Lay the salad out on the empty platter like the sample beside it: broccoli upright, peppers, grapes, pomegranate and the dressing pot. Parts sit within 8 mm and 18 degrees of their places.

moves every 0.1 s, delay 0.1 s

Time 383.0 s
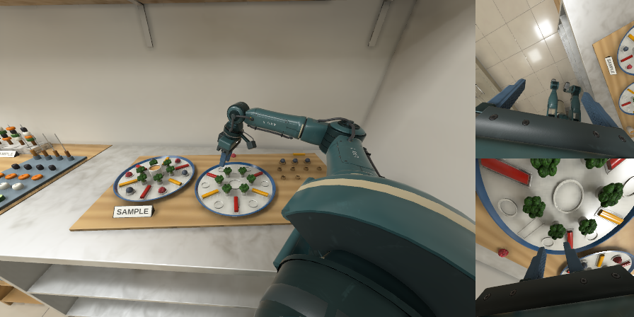C532 R489586386474596511462500407035e568543344 L375518263500600500566500576110e409487200 E451532

R552501522497484489500
R553501523498485488500
R552500524498485488500
R552500524499484489500
R552500524500484488500
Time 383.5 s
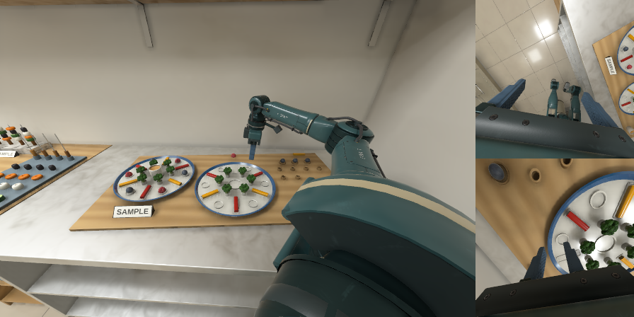C532 R518586399492600500490500401035e571543343 L375518263500600500566500576110e409487200 E451532

R553500524501484488500
R552499525501484488500
R553499526502485488500
R552501526503484488500e499496501 Le500501500
R551503526504484489500
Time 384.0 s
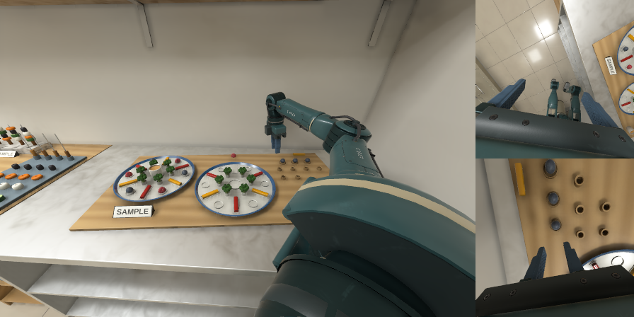C532 R547586413513599502519499402035e570543344 L375518263500600500566500576110e409487200 E451532

R550506526504484489500
R547512525504486489500
R542515523504488491500
R533514518503492495500
R522511512502496497500
